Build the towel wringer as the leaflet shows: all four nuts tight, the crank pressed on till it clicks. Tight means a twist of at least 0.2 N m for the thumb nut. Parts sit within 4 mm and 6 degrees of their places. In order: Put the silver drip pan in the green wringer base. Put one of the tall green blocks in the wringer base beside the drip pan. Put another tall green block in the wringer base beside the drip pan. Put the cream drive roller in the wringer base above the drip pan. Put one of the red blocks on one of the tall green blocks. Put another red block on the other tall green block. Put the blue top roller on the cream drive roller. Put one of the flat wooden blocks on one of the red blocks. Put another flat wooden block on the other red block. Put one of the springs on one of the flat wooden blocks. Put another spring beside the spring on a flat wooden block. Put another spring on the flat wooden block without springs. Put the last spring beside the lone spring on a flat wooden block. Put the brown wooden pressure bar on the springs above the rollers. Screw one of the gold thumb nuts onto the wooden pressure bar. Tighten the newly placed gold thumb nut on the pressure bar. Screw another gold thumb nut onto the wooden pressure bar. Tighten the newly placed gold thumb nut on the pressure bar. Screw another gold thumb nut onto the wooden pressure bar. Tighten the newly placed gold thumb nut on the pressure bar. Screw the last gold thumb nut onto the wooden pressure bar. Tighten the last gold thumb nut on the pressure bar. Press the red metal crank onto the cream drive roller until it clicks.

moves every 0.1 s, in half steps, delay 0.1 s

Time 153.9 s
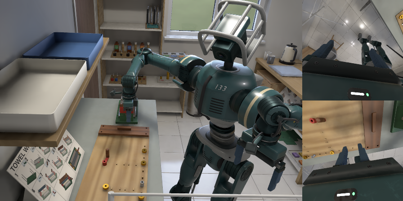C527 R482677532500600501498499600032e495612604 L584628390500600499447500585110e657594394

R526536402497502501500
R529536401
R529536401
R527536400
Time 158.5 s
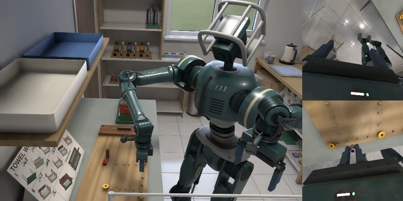C527 R501696468500600500501500600016e479621534 L584629390500600500447500585110e657594394

R485454598
R483460602e495470605
R482464604e505470607 Le500500500
R484468605503498499500
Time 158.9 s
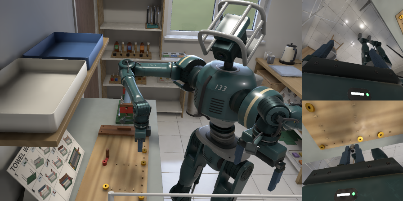C527 R498686489500600499500501600016e477613556 L584628390500600500447500585110e657594394

R484470605
R484470605
R484470605
R483470606501498498500
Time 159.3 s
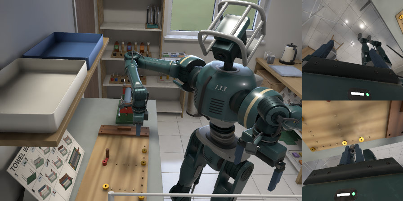C527 R495679510500600500499500600016e481610580 L584628390500600499447500585110e657594394

R482470606
R482470606
R482470604
R484472605502498501500
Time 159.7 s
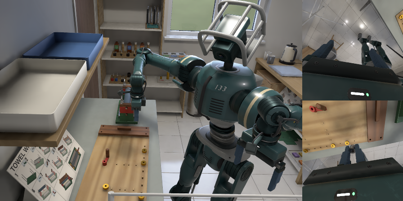C527 R491672533501600500499500600016e496611605 L584628390500600500447500585110e657594394

R483472606
R483472606
R482474606e594532548
R479476607
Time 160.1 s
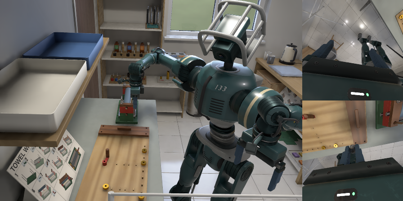C527 R488666555500600500498500600016e517615621 L584628390500600500447500585110e657594394

R479480607
R478484608503498499500
R479490607
R480496594502498501500
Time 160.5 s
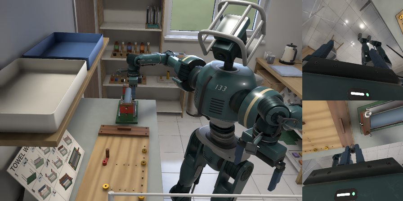C527 R484662577501600500497500600016e534621628 L584629390500600499447500585110e657594394

R483502578
R489502545
hold
hold
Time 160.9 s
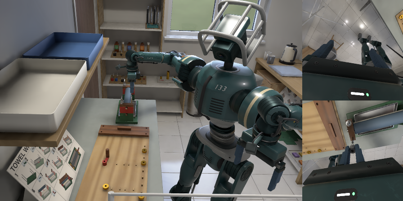C527 R481662590501600500496500600016e543622630 L584628390500600499447500585110e657594394

hold
hold
hold
R498500499
hold
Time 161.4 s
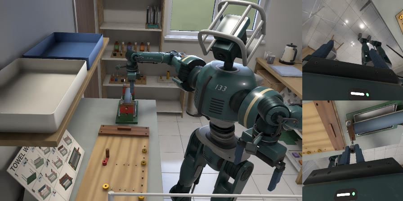C527 R481662590501600501496499600016e542622630 L584628390500600499447500585110e657594394

hold
hold
R497512501
R497524501
R500526500
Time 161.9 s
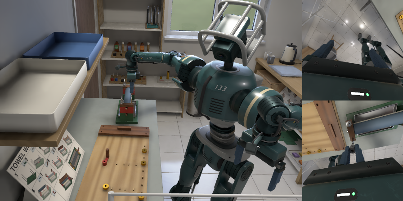C527 R480663590501600501496500600016e542622630 L584628390500600499447500585110e657594394

R500520500
R500518500
R500516500
R500518500
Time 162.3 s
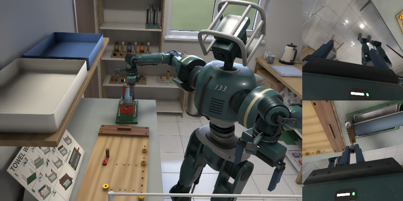C527 R480668590501600500496500600016e543621630 L584628390500600499447500585110e657594394

R500520500
R500522500
R500522500
R500514500
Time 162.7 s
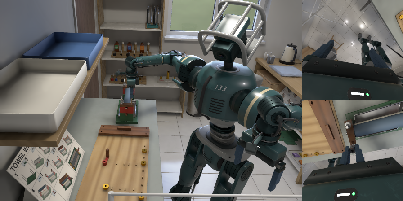C527 R480672590501600500496500600016e543621630 L584628390500600499447500585110e657594394

hold
hold
hold
R500516500
